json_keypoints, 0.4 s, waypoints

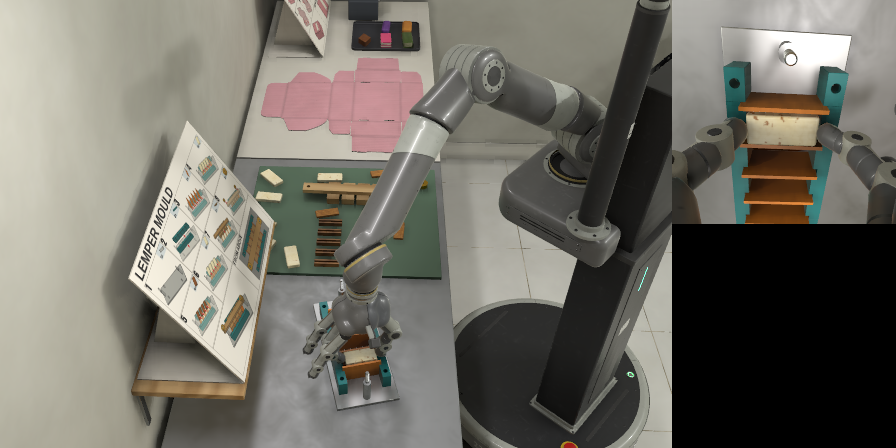R 146 635 72, 1 2 -100, 56 83 2, 62, tips 0 -45 176, 30 101 173, 0 40 178, -30 101 173. Base. Camera -471 1307 1269, 52 -52 -68, -72 -70 -2
{"arm": {"points": [145.2, 632.6, 192.2, 123.6, 600.8, 71.4, 169.4, 668.3, 73.0], "thumb": [0.0, -44.8, 175.7], "index": [30.3, 101.3, 173.3], "middle": [0.0, 40.0, 178.0], "ring": [-30.3, 101.2, 173.0]}, "base": [0.0, 0.0, 0.000]}

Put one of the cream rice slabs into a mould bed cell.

{"arm": {"points": [145.2, 632.4, 190.2, 127.6, 606.8, 69.5, 165.3, 662.3, 70.9], "thumb": [0.0, -40.2, 175.0], "index": [30.3, 100.9, 173.5], "middle": [0.0, 32.5, 177.0], "ring": [-30.3, 101.0, 173.1]}, "base": [0.2, 0.0, 0.000]}
